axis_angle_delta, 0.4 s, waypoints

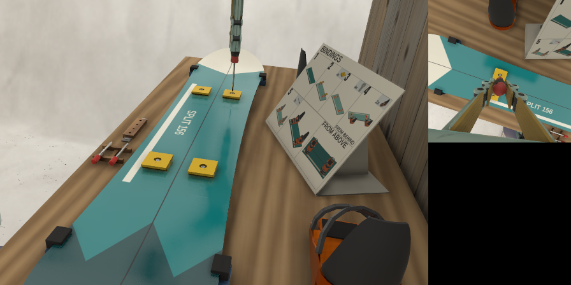R 538 -734 191, 2 -3 -100, -99 -17 -1, 32. Base. Camera -765 -834 483, 88 10 -46, 14 -99 7

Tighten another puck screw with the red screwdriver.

position: -0.3 -0.3 0.0; rotation: 0.00 0.00 1.00 36.7; gripper: 2.4
base: 0.0 0.0 0.0
